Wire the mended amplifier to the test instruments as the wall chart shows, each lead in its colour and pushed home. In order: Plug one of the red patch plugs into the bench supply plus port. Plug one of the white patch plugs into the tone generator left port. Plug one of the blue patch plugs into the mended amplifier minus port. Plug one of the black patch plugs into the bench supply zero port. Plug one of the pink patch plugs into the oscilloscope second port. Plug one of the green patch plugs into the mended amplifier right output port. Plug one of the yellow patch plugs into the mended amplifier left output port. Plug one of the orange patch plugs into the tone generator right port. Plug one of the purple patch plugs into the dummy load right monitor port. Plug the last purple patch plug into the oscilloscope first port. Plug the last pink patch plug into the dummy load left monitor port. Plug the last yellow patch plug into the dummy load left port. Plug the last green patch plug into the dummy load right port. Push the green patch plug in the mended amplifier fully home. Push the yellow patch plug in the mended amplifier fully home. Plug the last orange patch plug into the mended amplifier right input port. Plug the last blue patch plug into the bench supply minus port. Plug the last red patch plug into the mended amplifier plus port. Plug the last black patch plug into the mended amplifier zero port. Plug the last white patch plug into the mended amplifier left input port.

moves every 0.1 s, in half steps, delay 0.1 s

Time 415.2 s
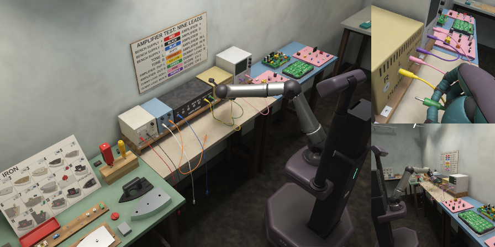C541 R542800653482591537575488565000t517535606i519555607m507545563r490543556l478542551e617746592

R467506545489510489500
R480504529
R494502513496502499500
hold
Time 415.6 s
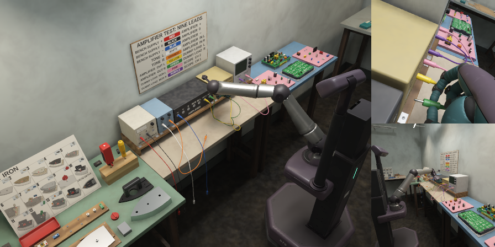C541 R536801660490594532578487562000t517535606i520555608m507545563r490543556l478542551e606756597

hold
hold
R501498506
R499496510
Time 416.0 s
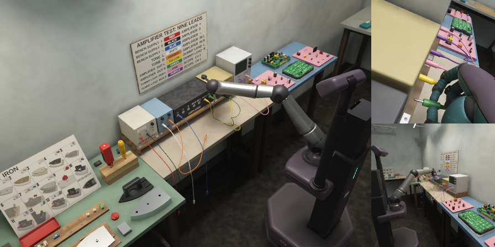C541 R536802661490594531578488562000t517535606i520555608m507545563r490543556l478542551e606756598

R500496512
R497496510
R495496507
R495496505
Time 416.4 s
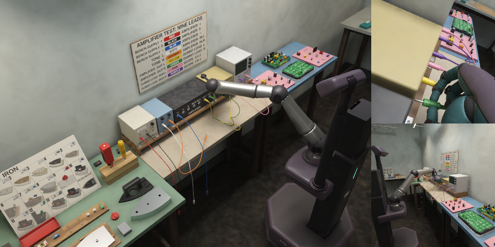C541 R535801663490594531578488562000t517535606i520554608m507545563r490543556l478542551e604758599

R494496503
hold
hold
hold
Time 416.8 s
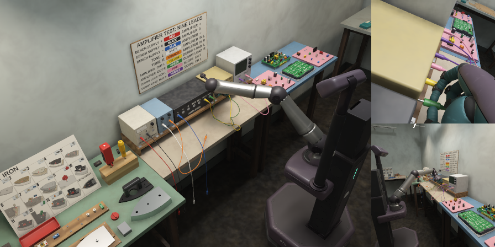C541 R534801663490594531578488561000t517535606i520555608m507545563r490543556l478542551e603758599

hold
R496498502t503514493i501487491m500500501r500500501l500500501
R493498505t504520488i503482486
R489498507
R487498510t504520489i504481486m500500499r500500499l501500500
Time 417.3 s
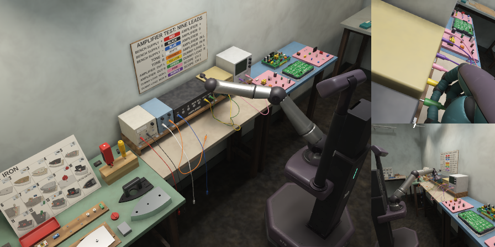C541 R534801663490594531578488561000t517536605i519555608m507545564r490543557l478542551e602760599

R487500512
R485498512
R488498514
R490498513t504519488
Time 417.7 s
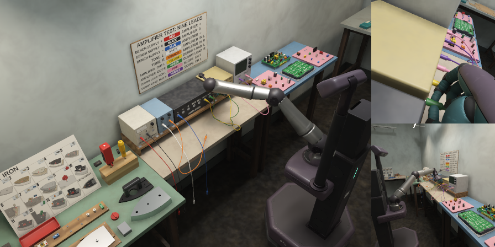C541 R532801664490594531578488561000t516537605i519555608m507545563r490543556l478542551e601761599

R489498509
R487498508
R487500508
R489502507
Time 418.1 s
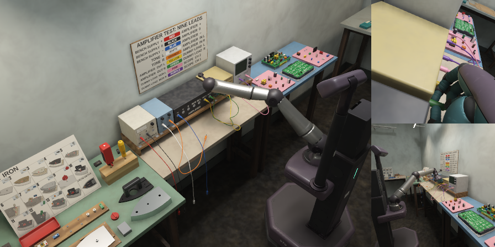C541 R532801665490594531578488561000t514538604i519556608m507545563r490543556l478542551e600763599

R493502509
R495500509
hold
hold
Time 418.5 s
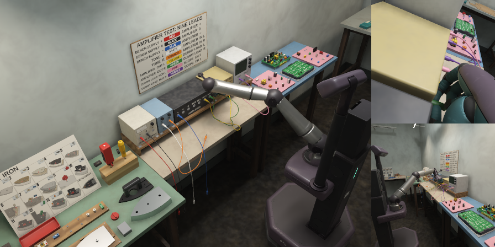C541 R531801665490594531578488561000t514538604i518556608m507545563r490543556l478542551e599763600

R495498507
R495496507
R491496507
R489498506
R489500506
hold
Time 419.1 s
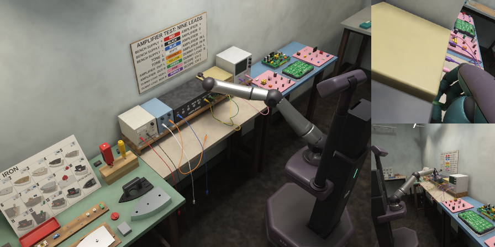C541 R531801665490594531578488561000t513538604i518556609m507545563r490543556l478542551e598764600

R493500507
R495500509
R497500508
hold
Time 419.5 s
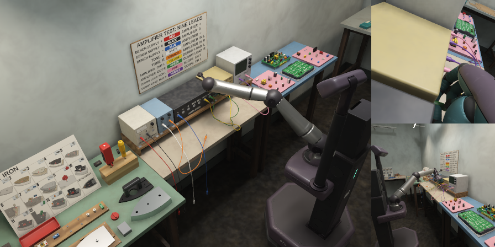C541 R531801666490594532578488561000t514538604i518556609m507545563r490543556l478542551e598764600

hold
hold
R502498502
R504496501
hold
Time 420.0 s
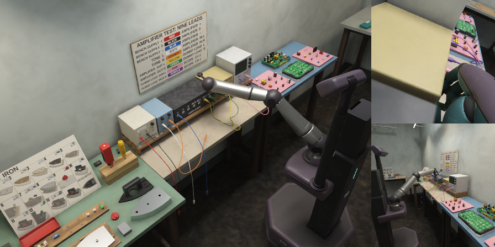C541 R531801666490594531578488561000t514538604i518556609m507545563r490543556l478542551e598764600

Rt504513493i503484490
Rt501505498i501494497
Rt500499500i500501500
Rt500497501i499503500
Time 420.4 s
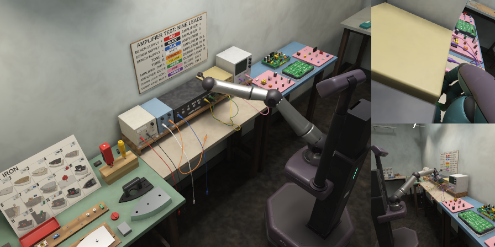C541 R531801666490594531578488562000t514537605i518557609m507545563r490543556l478542551e599764600

Rt500496501i499504499
Rt502493501i499507499m500499505r500498504l501498502
Rt503493501i499507499m500499506r500499503l500499503
Rt503498500i499506499m500500506r500498506l500498506
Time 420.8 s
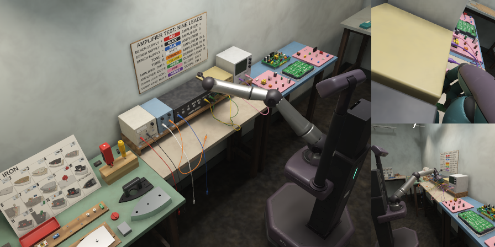C541 R531800666490594531578488562007t515531606i518562608m507544565r490542558l479541552e599764600

R506498499t502501501m500500506r500500504
R513492492t501502500i500499500m500500506r500499506l501499505
R520486485t502505498i501495499m500500502r500500502l501500501e520480501
R523480479495500505500t501508496i501491497m500500497r500500498l501501498e530470500
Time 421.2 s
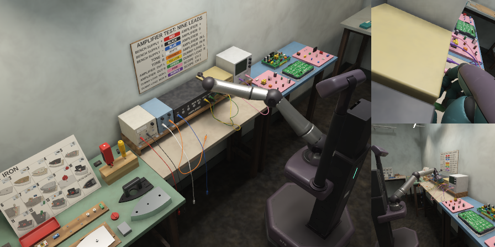C541 R531800666490594531578488562008t517530606i518563607m507544573r490541564l479539559e599763600

R525476475489498509500t500499501i499501502m500500501r500500501l500500501e538464501
R525476475484498516500
R525476477479496521500i499505502m499500502l500500502
R523478477473496526500m499500501
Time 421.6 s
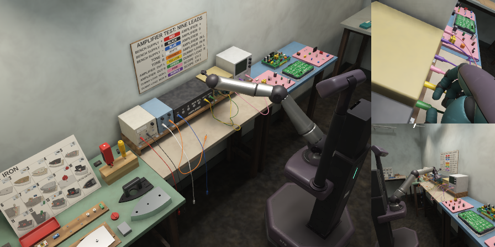C541 R535797662485595526578495563006t517531606i518563608m507544574r490541565l479539559e605758600

R523478479467494528500
R523478479466494531500
R523478479464494531500
R525478477464494531500
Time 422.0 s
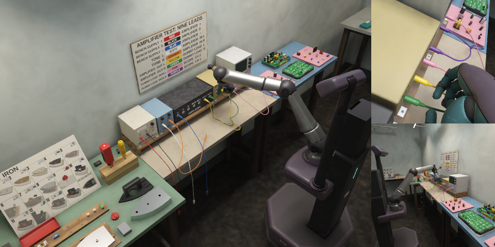C541 R537794658470595509575517564008t517531607i518563608m506543574r490541566l479539559e614751601

R527476472461494529500
R530472468461494529500
R532472468461494525500
R525478475472494518500
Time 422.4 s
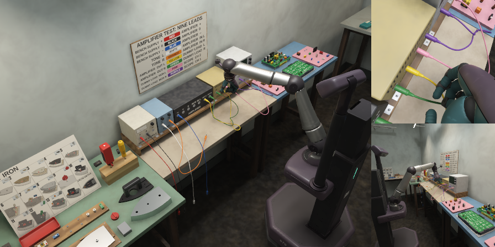C541 R540790653455589490569541560008t517530607i518563608m506543574r490541566l479539559e624746603

R514486486483496510500
hold
hold
hold
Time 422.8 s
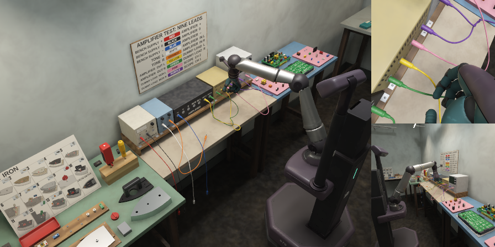C541 R542788650451585480565551557008t517530607i518563608m506543574r490541566l479539559e630744603

hold
hold
R478504501511502494500
R452510500523504487500
R430514501532504482500
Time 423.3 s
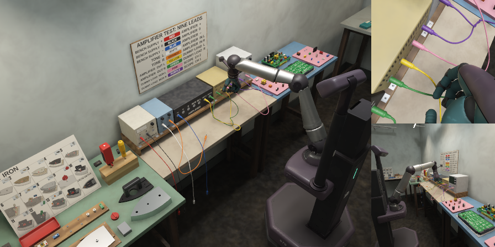C541 R541788651452586482566549557008t517530607i518563608m506543574r490541566l479539559e629745603

R421516500536506479500
R426518502534504481500
R434520503530504484500
R448522505524504487500
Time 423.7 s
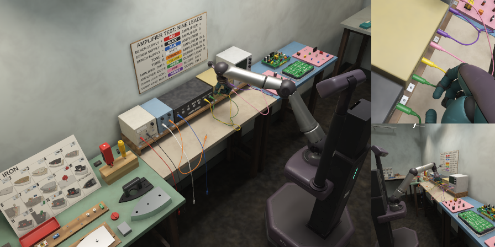C541 R529792651461592499571531563008t517530607i518563608m506543574r490541566l479539559e615751602

R460524505519504491500
R472526506
R483528508
R491530509502500500500e489516511
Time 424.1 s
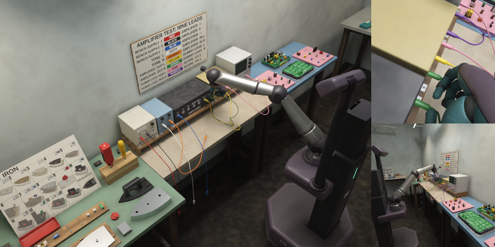C541 R523796653466594508574521564008t517530607i518563608m506543574r490541566l479539559e605758600

R495528509e494512513
R497520506
hold
hold
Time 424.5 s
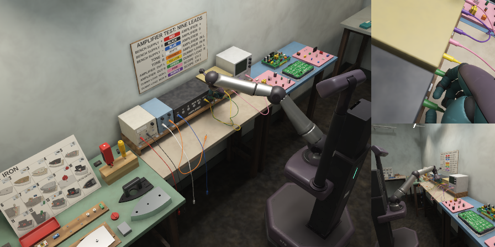C541 R522800654466594509574521564008t517530607i518563608m506543574r490541566l479539559e603760601

hold
Rt500505500i500495500
hold
Ri500495500
Rt500501500i500495500
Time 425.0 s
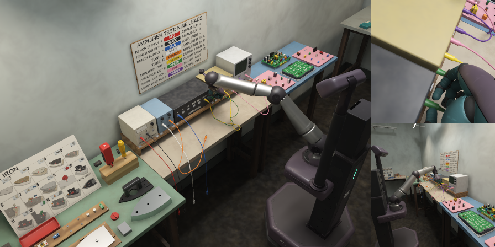C541 R521800654466594509574521564003t517534607i518560608m506543574r490541566l479539559e603760602

Rt500497500i500495500
Ri501495500
Rt500500499i500498499
Rt501504498i501497497m500500498r500500498l500500498
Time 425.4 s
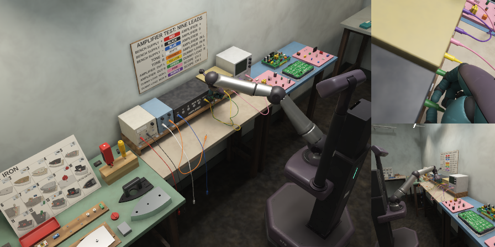C541 R521800654466594509574521564002t517533607i518556609m506543574r490541566l479539559e603760602

Rt501507497i501495496m500500497r500500497
Ri501496497m500500497l501500497
Rt500506498i501494497m500500497r500500497
Rm500500497r500500497l501501498
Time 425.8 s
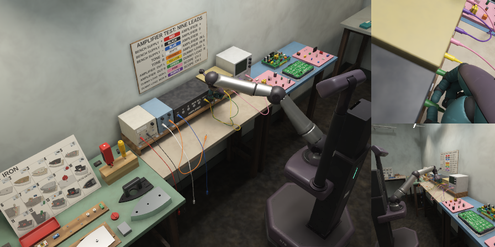C541 R521800654466594509574521564000t518535606i519555607m506543571r490541563l479540557e603760602

Rm500500497l500500498
Rm500500497r500500497l500500498
Rm500500497l500500498
Rm500500497r499501497l500501498
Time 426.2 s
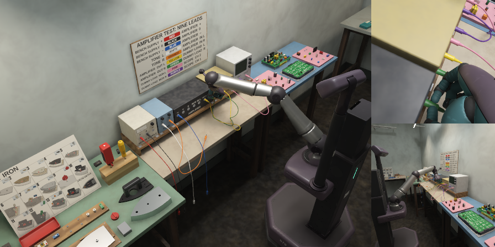C541 R521800654466594509574521564000t518535606i519555608m506544567r491540560l479540554e603760602

hold
Rt501507497i502492496m500501498l500501499
R500498502t502514493i503487492m500501499r500501500
R496498502t503519488i504482487r500502500
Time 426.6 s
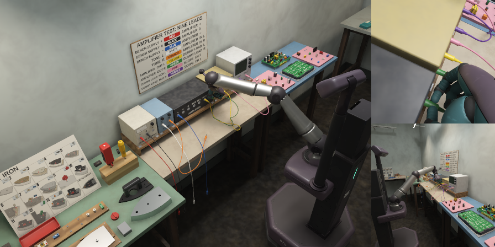C541 R521800654466594509574521564000t518535606i519555608m506544564r490541557l478541552e603760602

R492498503i504481486r500502499l500500499
R493498505t503518489i504482488m500501499
R493498507t503519488i505480486
R493496507
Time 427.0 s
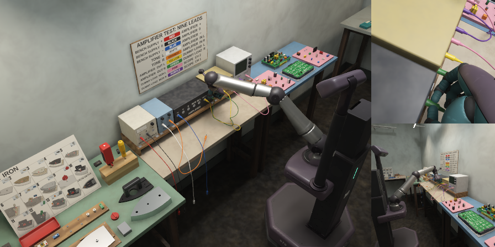C541 R521800654466594509574521564000t517536606i519556608m506545563r490543557l478541551e602762602

R493496507
R491496505
R491498505
R491500505
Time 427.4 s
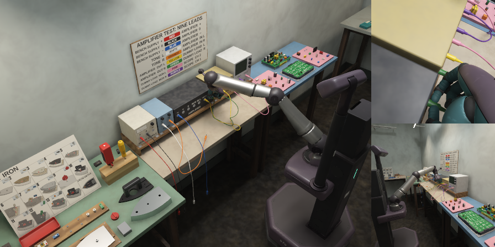C541 R521800654466594509574521564000t516537606i518556609m506545563r490543556l478541551e601763602

R493500507
R493502509
hold
R495500509
hold
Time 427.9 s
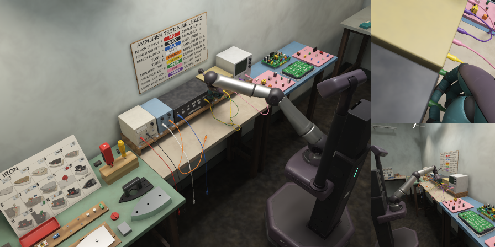C541 R520800655466594509574521564000t515537605i518556609m506545563r490543556l478541551e601763602

hold
R499500506
R504500503
R504500501
R504500501t504515491i504484489
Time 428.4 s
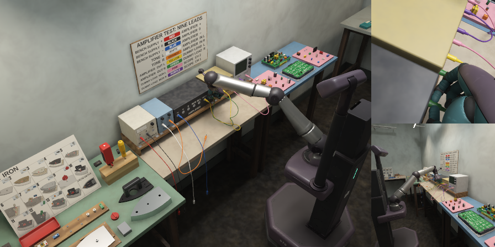C541 R521800655466593509574521564000t515537606i518556609m506545563r490543556l478541551e601762602

Rt501505497i501494497
Rt500499500i500501500
Rt500497500i500503500
Rt500495502i499505500
Rt501492502i499508500m500499505r500498503l500499501
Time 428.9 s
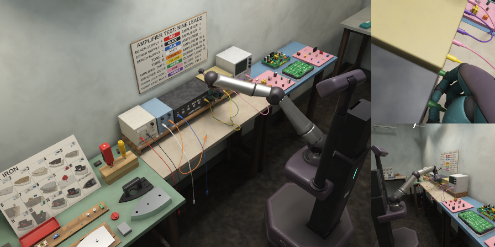C541 R521800655466593509574521564001t515535605i518557609m506545563r490543556l478541551e602762602

Rt502493501i499506499m500498507r500499503l501498505
Rt502499499i500502499m500498507r500498506l500499504
R504494499m500500506r500499504l500500503
R507482495m500500504l500500502
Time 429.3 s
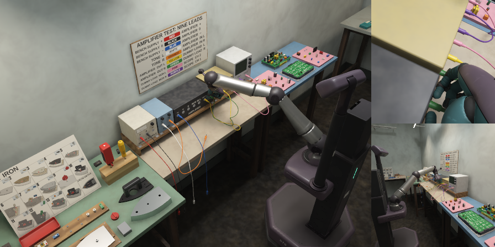C541 R521800655466594509574521564011t517528607i518564608m506543569r490541560l478539555e602762602

R513468488r500500502
R518456482m500500502r500500502l501500502
R520452481r500500502
R516464486r500500502l500500502
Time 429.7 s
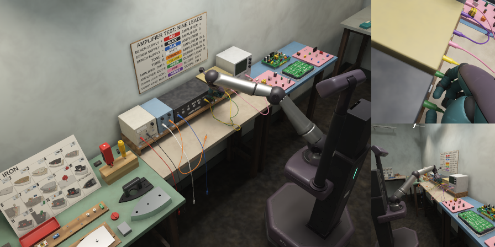C541 R522796653466593509574521565008t517530606i518564608m506543574r490541564l478540558e604759600

Rl500500501
Rl500500501
hold
hold
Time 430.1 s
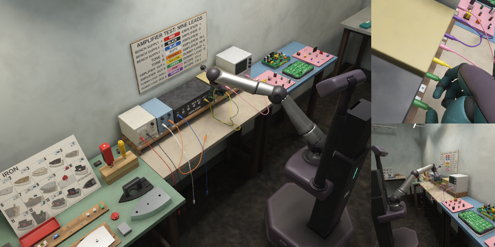C541 R523793652466594509574521564008t517530606i518564608m506543574r490541566l478540559e604758600

hold
hold
R504498499
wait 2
R490498487511500489500
R475500477521500475500
R463502466528500468500
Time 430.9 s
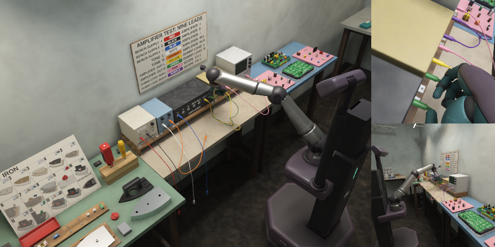C541 R523792652468594511574517565008t517530606i518564608m506543574r490541566l478540559e604759599

R463506466530502466500
R475510479525504473500
R482514484519502479500
R484512484514498486500
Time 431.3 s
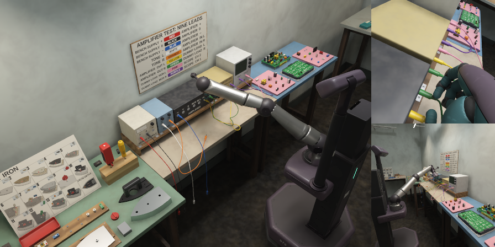C541 R518794648484596525576495565008t517530606i518564608m506543574r490541566l478540559e589772592

R486510486509498491500
R491508491
hold
hold
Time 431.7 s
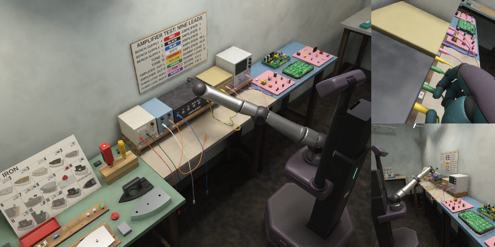C541 R516795646489595529575488566008t517530606i518564608m506543574r490541566l478540559e582782589

R504500499
hold
hold
R502500500t500505500i500495500
hold
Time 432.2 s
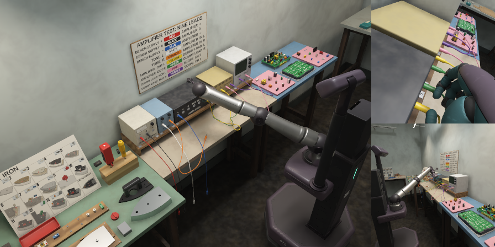C541 R516796646489595530575488565007t517531606i518563608m506543574r490541566l478540559e581784589

Ri500495500
R502500500500500500500i500495500
Ri500495500
Rt500501500i500495500
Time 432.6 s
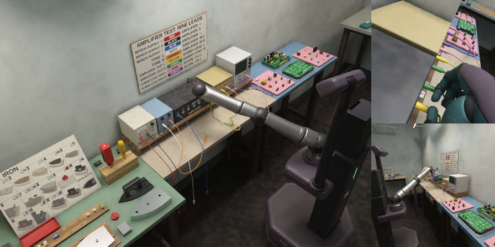C541 R515796646489595530575488566000t517535606i518557608m506543574r490541566l478540559e581784589

Rt501502500i501495499
Rt500503500
R504498499500500500500t500503500
Rt500504500
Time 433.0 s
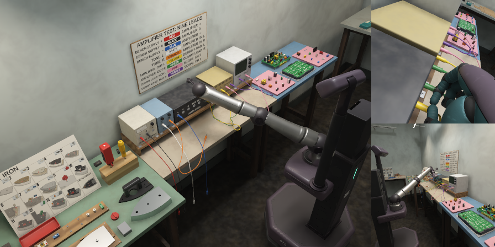C541 R515796646489595530575488566000t518538606i519552608m506543574r490541566l478540559e581784589

Rt500504500i500499500
R506496499t500504500
Rt500501499i500498499m500500499
R508496499t500502498i500497498m500500497r500500498l501500498
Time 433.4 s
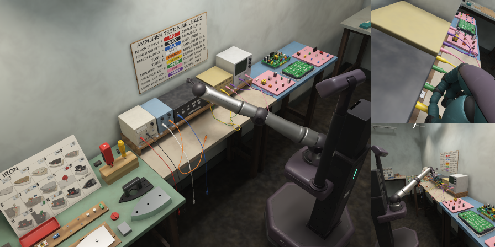C541 R515796646489595530575488566000t517540607i519552608m506543574r490541566l478540559e581784589

hold
Rt501499499i500501499m500500499
Rt500494500i499507500m500500501r500500501l500500501
R504500499t500491501i498511501m500500502r500500502l500500502
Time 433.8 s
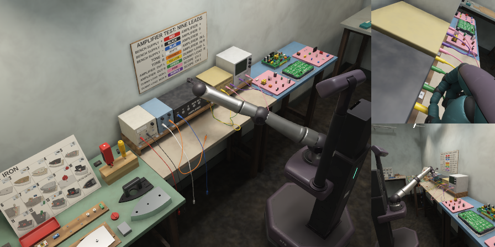C541 R516796646489595530575488565000t518539606i519553607m506543572r490541564l479540557e582783589

Rt500492501m500500502
Ri499505500
hold
hold
R506496497
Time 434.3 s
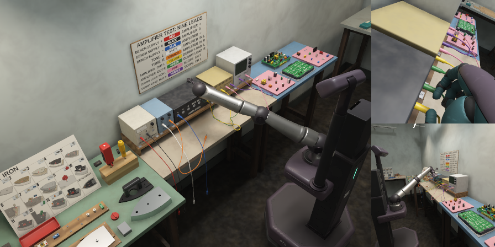C541 R516796646489595530575488566007t518531607i518563608m506543574r490541566l479540559e582782589

R509488493498500502500
R514478486497500504500e523452489
R523472475491500511500e548410484
R534472467488500516500
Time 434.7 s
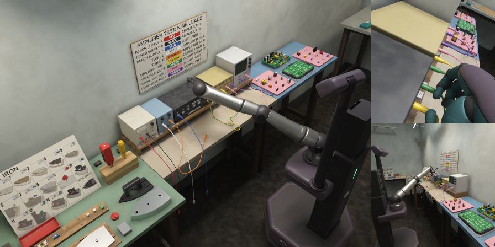C541 R516795646489595529575489566008t518531607i518563608m506543574r490541566l479540559e584779589

R545474458485500522500
R548478453483500524500
R539486461486500520500
hold
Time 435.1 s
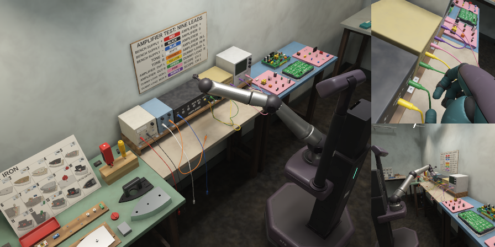C541 R522790639477595522575503566008t518531607i518563608m506543574r490541566l479540559e600757585

hold
hold
R504498498498500500500
hold
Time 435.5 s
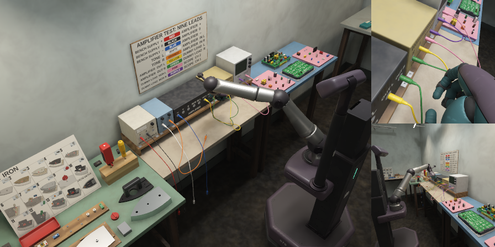C541 R523790637474595519575507566008t518531607i518563608m506543574r490541566l479540559e602754585

hold
R504498501
hold
R506498503 B500501500
R506498503 B500502500
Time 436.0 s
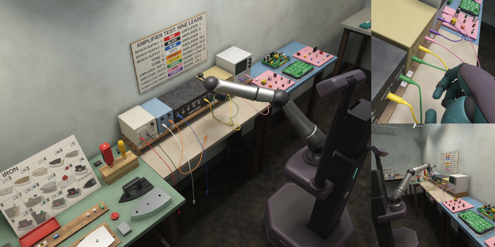C541 R524790637474595519575507566008t518531607i518563608m506543574r490541566l479540559e602754585

R508498503 B500503500
R509498505 B500504500
R511498507 B500505500
R511498509 B500505500
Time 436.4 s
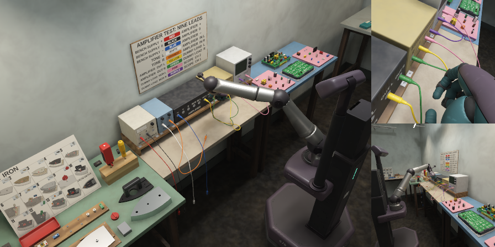C541 R523790637474595519575507566008t518531607i518563608m506543574r490541566l479540559e602754585

R513498510 B500505500
R516498512 B500506500
R516498512 B500507500
R518498512 B499507500
